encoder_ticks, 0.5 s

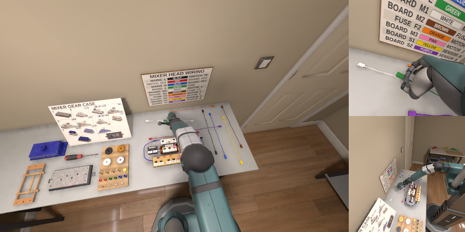R joints -95 80 60 -1 31, -30 733 63, -32 12 -94, 34 94 0, 0, tips 19 43 107, 21 56 108, 7 45 63. Torso joints 813. Base. Head 82 58. Camera -50 241 930, 7 52 -85, 99 -14 0
971,2958,2726,2038,2403,0,19,43,107,21,56,108,7,45,63,813,0,0,2048,2981,2709

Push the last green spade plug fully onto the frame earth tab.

973,2939,2744,2040,2401,0,19,56,98,21,44,101,7,45,63,813,0,0,2048,2981,2709
